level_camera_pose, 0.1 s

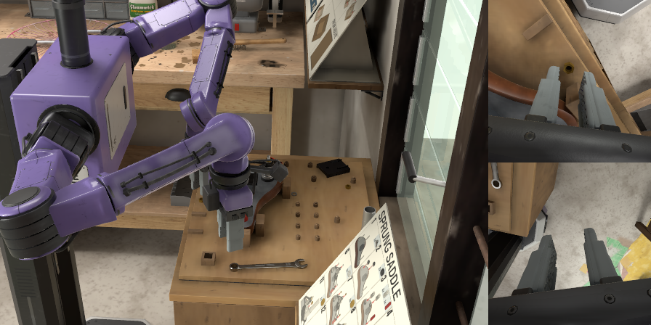R -20 755 954, 0 100 0, 36 0 -93, 34. L -101 934 1382, 0 100 0, -67 0 74, 25. Base. Camera 1793, 0 53 85, 100 -1 0
R495689489500600500536500407034 L475733595500600500433500574025 B500500500

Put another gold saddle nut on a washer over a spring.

L475739595500600500434500575025
